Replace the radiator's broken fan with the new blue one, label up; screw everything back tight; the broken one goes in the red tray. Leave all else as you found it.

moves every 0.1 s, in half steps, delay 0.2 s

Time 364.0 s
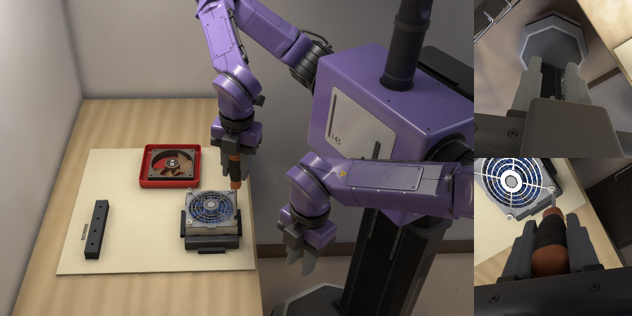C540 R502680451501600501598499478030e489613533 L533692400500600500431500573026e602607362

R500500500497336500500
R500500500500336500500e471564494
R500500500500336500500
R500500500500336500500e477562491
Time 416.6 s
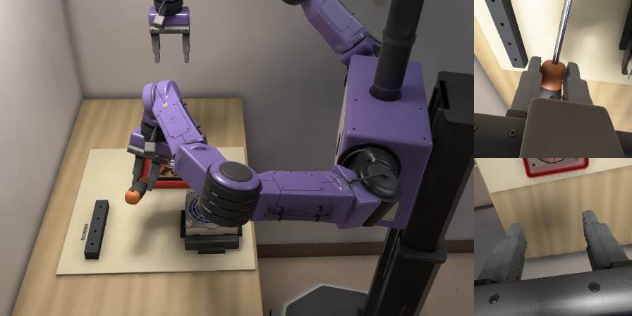C540 R461658536500600500400500495062e539617563 L448702463479596482597518482027e499646399

L494612476e500560479
L498604490e495552493
L500590497e494544500
L500566500e496530502
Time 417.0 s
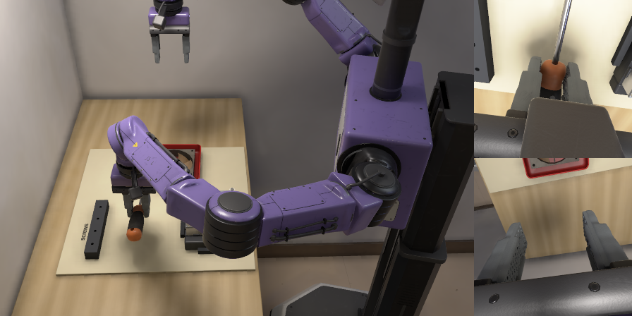C540 R461658535500600500400500495062e539617563 L446717454499600499600501504027e500655391

L502550501e498526499
R500498500e498500499 L502530501e499516502
Re498502499
hold
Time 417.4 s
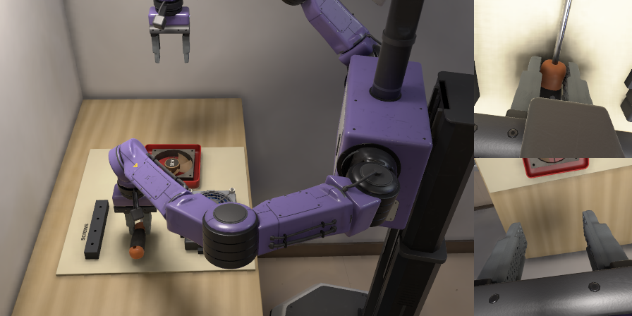C540 R461658536500600500400500495062e539617563 L446729454500600500600500504027e500661391

hold
hold
hold
L500500500
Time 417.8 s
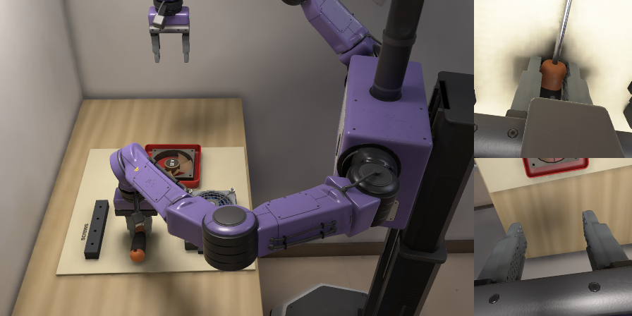C540 R461658536500600500400500495062e539617563 L446731454500600500600500504027e500662391

L500500500501500498529
hold
hold
hold
L500496500
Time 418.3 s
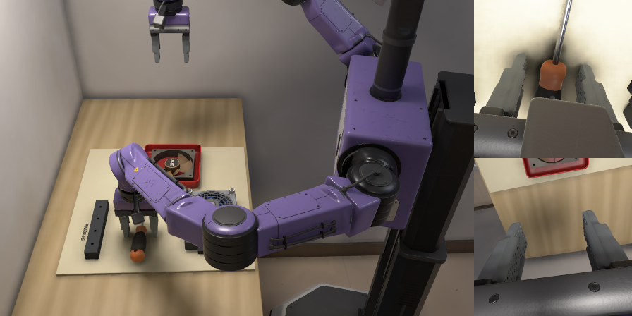C540 R461658536500600500400500495062e539617563 L446731454500600500600500504056e500662391

L500480500
L500458500
L500426500
L501400498
L500378500e508452496
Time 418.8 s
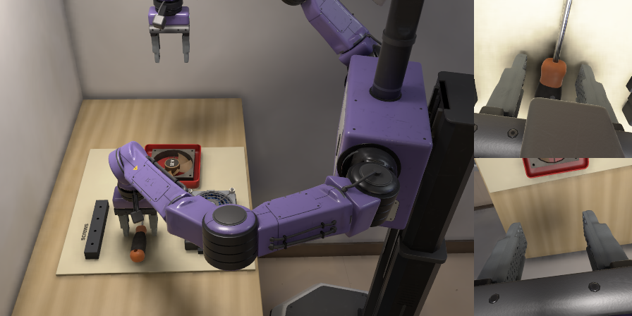C540 R461658536500600500400500495062e539617563 L446729454500600501600500504056e500661391

L500368500e507450501
L500368500
L500376500
L500396500
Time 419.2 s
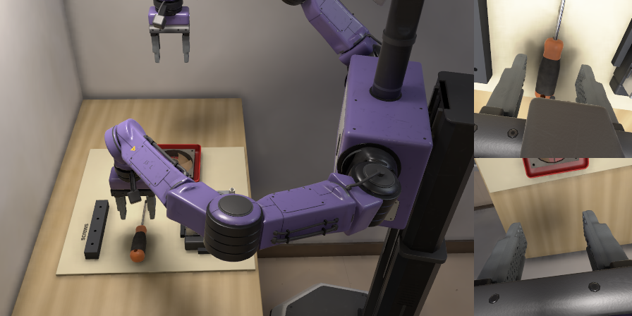C540 R461658536500600500400500495062e539617563 L446713454500600501600500504056e501654391

L500420500
L500452500
L500476500
hold
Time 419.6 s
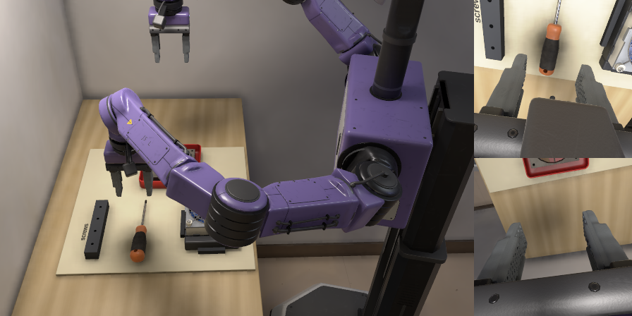C540 R461658536500600500400500495062e539617563 L446696454500600501600500504056e502647392

hold
hold
hold
hold
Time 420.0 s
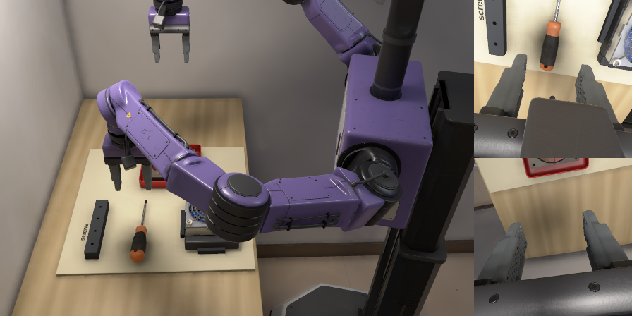C540 R461658536500600500400500495062e539617563 L446693454500600501600500504056e502645392

hold
hold
hold
hold
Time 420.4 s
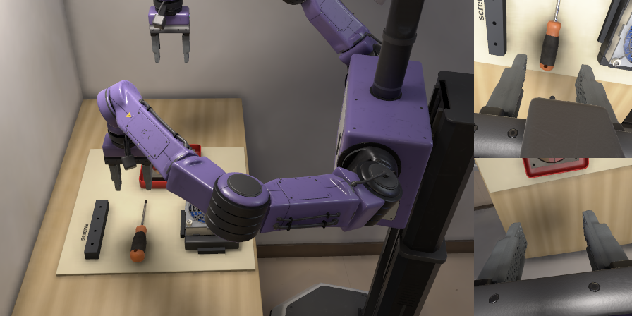C540 R461658536500600500400500495062e539617563 L446693454500600500600500504056e502645392

hold
hold
hold
hold
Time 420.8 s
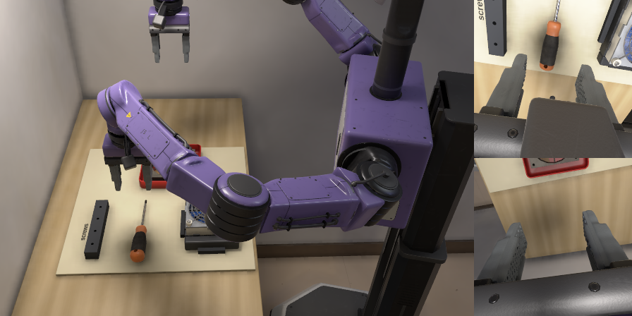C540 R461658536500600500400500495062e539617563 L446693454500600500600500504056e502645392

done
